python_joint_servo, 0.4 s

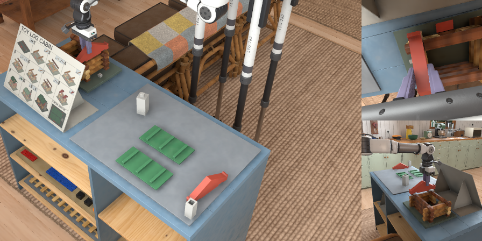R joints 84 103 -97 91 -76 84 2, 672 -345 160, 0 2 -100, 5 -100 -2, 24. Torso joints 650. Base. Camera 1653 1036 1360, -55 -46 -70, -67 74 5
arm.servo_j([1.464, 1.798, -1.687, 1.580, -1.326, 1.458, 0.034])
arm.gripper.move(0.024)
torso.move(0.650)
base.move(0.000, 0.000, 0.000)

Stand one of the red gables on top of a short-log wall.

arm.servo_j([1.463, 1.793, -1.693, 1.582, -1.334, 1.450, 0.034])
arm.gripper.move(0.000)
